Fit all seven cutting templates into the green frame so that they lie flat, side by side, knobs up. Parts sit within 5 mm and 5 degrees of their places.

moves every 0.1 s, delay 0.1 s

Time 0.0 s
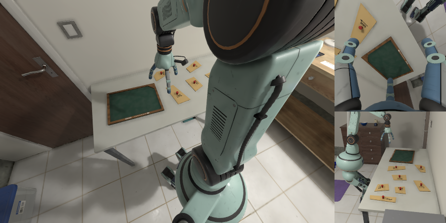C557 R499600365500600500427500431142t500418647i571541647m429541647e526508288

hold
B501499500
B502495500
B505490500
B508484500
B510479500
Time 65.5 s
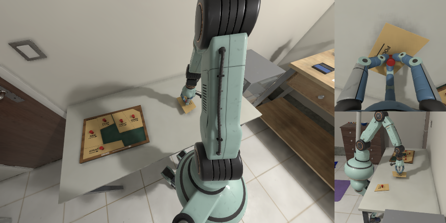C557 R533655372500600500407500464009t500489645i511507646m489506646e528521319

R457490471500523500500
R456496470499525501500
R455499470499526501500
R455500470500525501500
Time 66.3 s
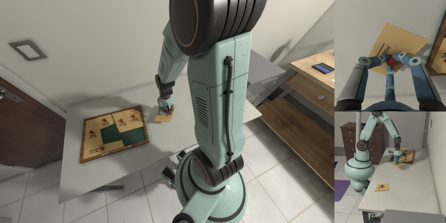C557 R495651347501600500407501536009t500489645i511507646m489506646e515515303

R454500469500526501500
R455501470500525501500
R455501470499525502500t500523485m531484474
R454501469499526502500
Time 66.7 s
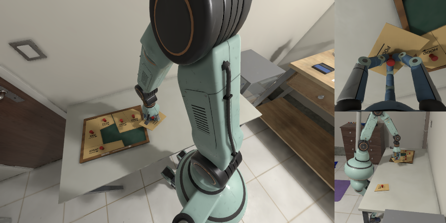C557 R475651333501600501427500568009t500489645i511507646m489506646e509516298

R455502470499525501500
R458506471499523501500
R462511474499521501500
R469515480499517501500
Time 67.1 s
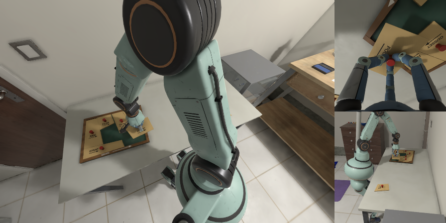C557 R456652320501600500456500590009t500488645i511507646m489506646e499519296

R478517486500512501500
R488515492500506501500
R496511497499502500500i471480474m532485474
hold
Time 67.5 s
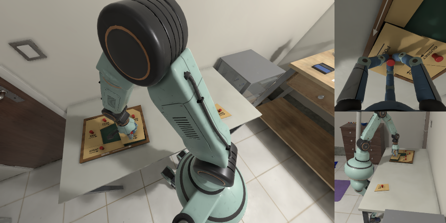C557 R448659315500600500470500595009t500488645i511507646m489506646e492524297

R500501500500500501500
hold
hold
R501504500501498499500
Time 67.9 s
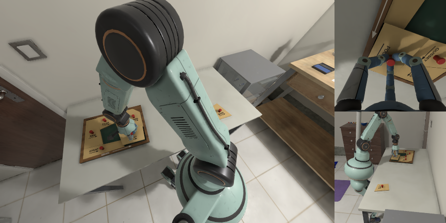C557 R448660315500600500470500595009t500488645i512507646m489506646e492524297

R503507500501497499500
R502508500
R501507500501499500500
R500506500
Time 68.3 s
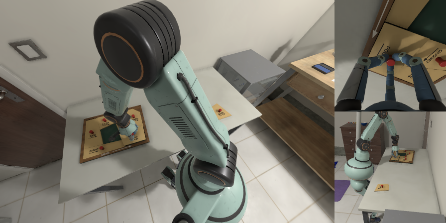C557 R449662315501600501468499595009t500488645i512507646m489506646e490525298

R500505500
R501503501
R502502501
hold
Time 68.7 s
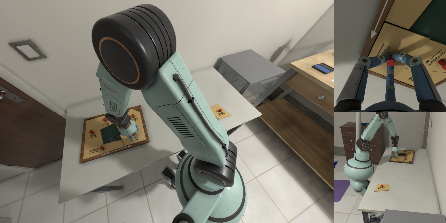C557 R449664315501600502467499594009t500488645i512507646m489506646e489526298

R500501500
hold
hold
hold
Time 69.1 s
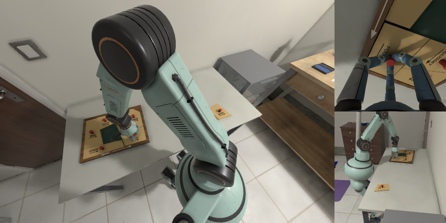C557 R450665315501600502467499594009t500488645i512507646m489506646e489526299

Rt500512493i483489489m517491489
Rt500499500i499500500m501500500
R500499500t500498500i502501500m498501500
R500499500t500497500i503502500m497502500
R500499500t500491500i508504500m492505500
R500498500t500489500i509505500m491506500
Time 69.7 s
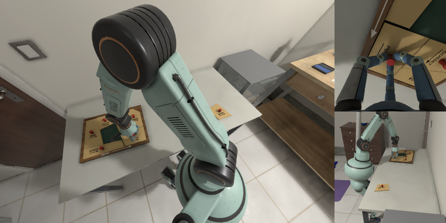C557 R450664315501600502467499594015t500485646i515509646m486507646e489526298

R500495500t500492500i506503500m493504500
R500491500t500497500i502501500
R500484500
R501478500t500500501
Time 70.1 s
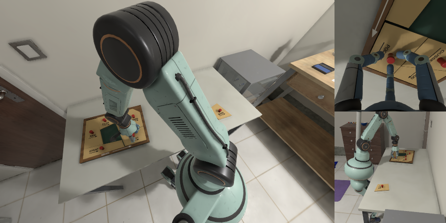C557 R450661315501600502467499595033t500475646i522512646m479512646e492524297

R505479502
R513482505499499500500
R528483511499498500500
R544484517500497499500
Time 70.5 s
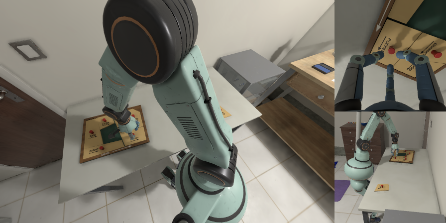C557 R454652317500600501466499594033t500475647i521512646m479512646e501518295

R554489521500496499500
R557494521500495499500
R558497522500496499500
R559499522500496499500
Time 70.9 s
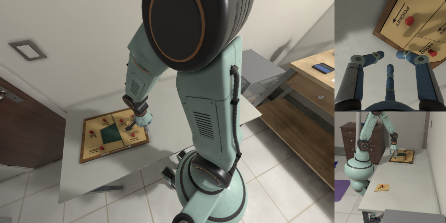C557 R477648325500600501460500592033t500475647i521512646m479512646e515512294

R558500520500496499500
R558501520501496499500
R559501520501495499500
R561500520500495499500
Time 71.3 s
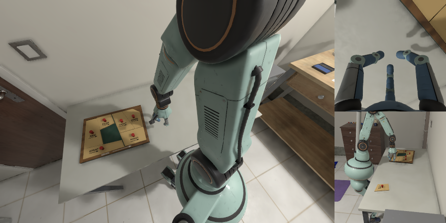C557 R502648334500600500455499589033t500475647i521512646m479512646e522510294

R560500520500496499500
R559501519501496499500
R560501519501496498500
R561501519500496498500
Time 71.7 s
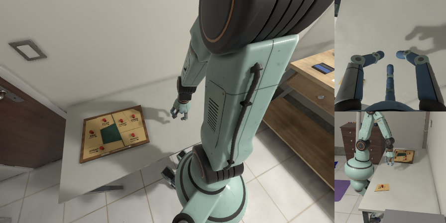C557 R528648342499600501449499586033t500475647i521512646m479512646e528511298

R561501518500495498500
R560501518500495498500
R561500518500496499500
R560500517500496499500
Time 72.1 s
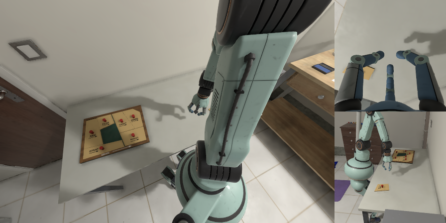C557 R553648350499600500443499582033t500475647i521512646m479512646e537513306

R561502517500496499500
R560504516500496498500
R557507515500496498500
R552510514500496499500
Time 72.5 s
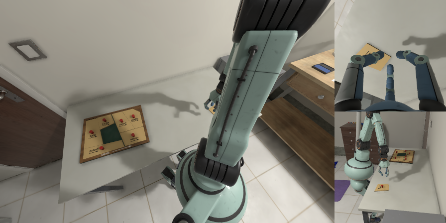C557 R579649356499600500438500579033t500475647i521512646m479512646e549518315

R541513511500497499500
R531515508500498499500
R518514504
R507510502
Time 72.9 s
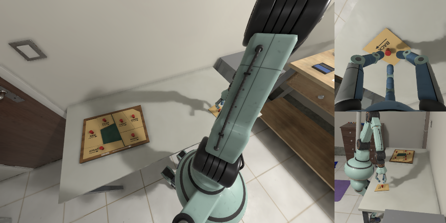C557 R595654360499600500435500576033t500475647i521512646m479512646e559524321

hold
hold
R500500500
hold
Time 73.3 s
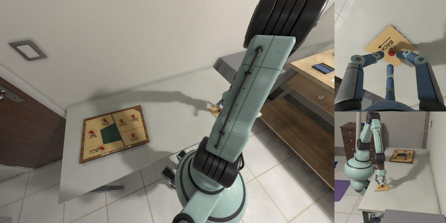C557 R596656361500600500435500576033t500475647i521512646m479512646e560525322

R500501500
R499503500
R498507500
R497512500
R498516500
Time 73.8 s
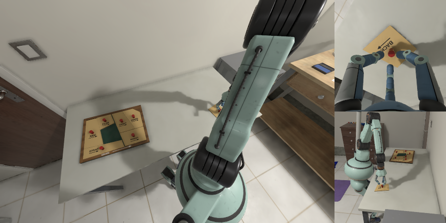C557 R596658361500600500435500576033t500475647i521512646m479512646e560526324

R499517500
R500515500
R500510499
R500505500t500505500i496498500m503498500
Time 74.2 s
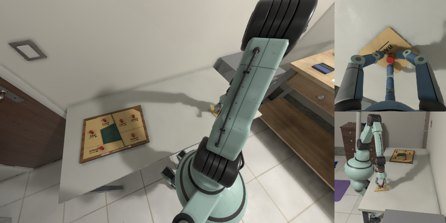C557 R595665361500600500435500576033t500475647i521512646m479512646e562529327

R499502500
Rt500505500i496498500m503498500
Rt500505500i496498500m504498500
Rt500505500i496498500
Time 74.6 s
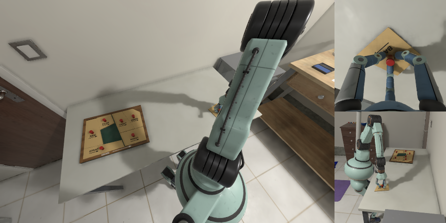C557 R595666361500600500435500576024t500481647i518510646m481510646e562530328

Rt500505500i496498500m504498500
Rt500505500i496498500m504498500
Rt500505500i496498500
Rt500505500i496498500m504498500
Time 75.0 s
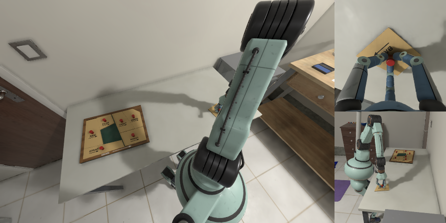C557 R595666361500600500435500576014t500487647i513508647m486508646e562530328

Rt500505497i494496497m506497497
Rt500515491i481489487m519489488
Rt500523484i471483476m529483477
R500499500t500525483i469482474m531482475
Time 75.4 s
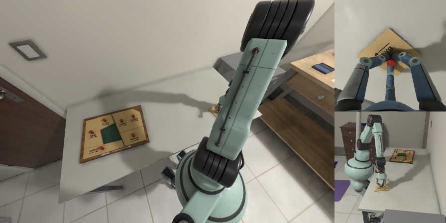C557 R595666361500600500435500576010t500489646i511507646m487508646e562530328

R500494500
R500489500
R497484499i470483475
R491480498
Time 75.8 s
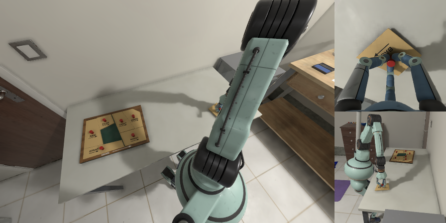C557 R595663361500600500435500576009t500490645i511506646m487508646e560527325

R475476494
R459475491
R448480488
R443488487
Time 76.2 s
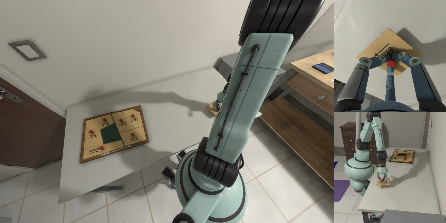C557 R582653358500600500435500576009t500490645i511506646m487508646e548519316

R442495487500501501500
R441499486
R440500486
R440500486
